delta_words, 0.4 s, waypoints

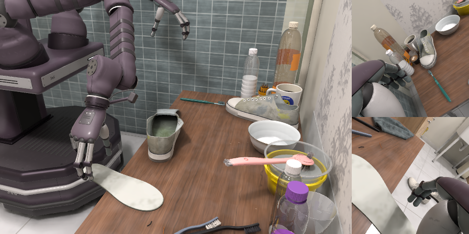R -209 483 667, 1 100 1, -28 1 -96, 98, tips 15 -15 140, 23 98 141, 7 99 141, -9 32 70, -22 32 62. L -32 260 1232, 0 100 0, -96 0 29, 114, tips 15 24 137, 21 -109 141, 4 -109 141, -13 -110 136, -28 -111 118. Camera 521, 0 46 89, 100 0 0

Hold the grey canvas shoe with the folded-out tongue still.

R left 9 away 7 tipnear 1 cw 20 tipleft 1t500500500i500500500m500500500r500500500l500500499 L near 1
